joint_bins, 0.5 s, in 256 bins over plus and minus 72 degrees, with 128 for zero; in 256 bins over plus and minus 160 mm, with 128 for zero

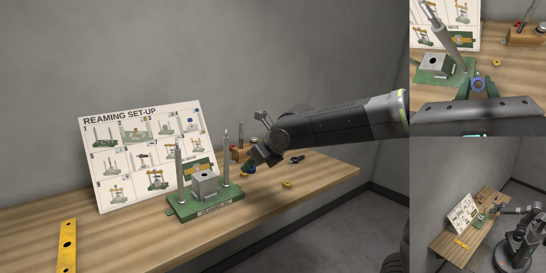R joints -60 0 112 -8 29 11, 337 316 103, 38 52 -77, 81 -58 1, 33. Torso joints 257. Base. Camera -289 275 435, 90 26 -35, 26 -96 -4

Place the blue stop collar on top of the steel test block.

100 132 116 99 144 174 1 128 128 128 128
